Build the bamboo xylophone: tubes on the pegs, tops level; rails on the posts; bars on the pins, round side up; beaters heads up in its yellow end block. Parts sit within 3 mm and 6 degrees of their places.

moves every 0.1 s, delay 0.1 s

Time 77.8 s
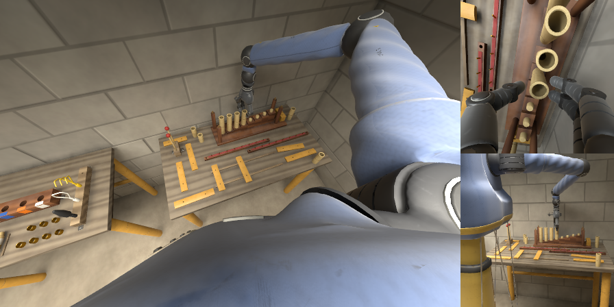C558 R522681443500600502450499587045t500465676i515533678m485534678e599548382 E484558

R499484499
R501480499
R507481500e505491499
R521483505500501500500t500499500e512491496
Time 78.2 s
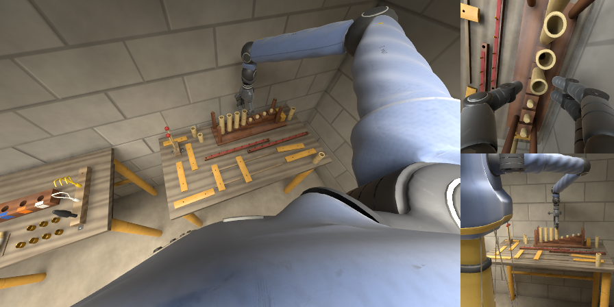C558 R522675443500600502450498587056t500460676i515539678m485539678e602544381 E484558

R536487508500502500500e521494492
R547490510500502500500e526497489
R550491511499502500500e526498490
R551491511499503500500e524498489
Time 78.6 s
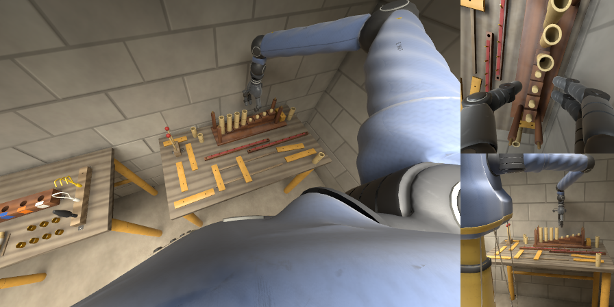C558 R538671448500600502452498588057t500459676i515539678m485539678e613541376 E484558

R550493510500503500500e523497489
R551495510500503499500
R552494510500503499500
R552500509500503500500
